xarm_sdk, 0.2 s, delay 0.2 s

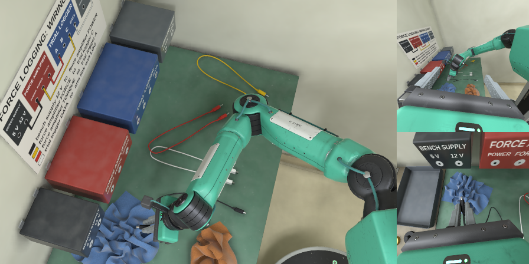R 625 -264 1044, 59 -9 -80, -17 -99 -1, 11. L 526 72 1347, -21 -95 -24, -90 28 -33, 110. Camera 523 45 2266, -5 -42 -90, -99 12 0
right.set_servo_cartesian([624.8, -264.3, 1044.0, -179.1, -36.6, -10.2])
right.set_gripper_position(83)
left.set_servo_cartesian([526.4, 72.0, 1346.5, -125.7, -66.0, -159.0])
left.set_gripper_position(850)

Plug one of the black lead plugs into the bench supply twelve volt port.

right.set_servo_cartesian([687.3, -263.8, 1053.0, -179.8, -36.4, -23.3])
right.set_gripper_position(0)
left.set_servo_cartesian([526.8, 73.1, 1346.3, -125.5, -66.0, -159.2])
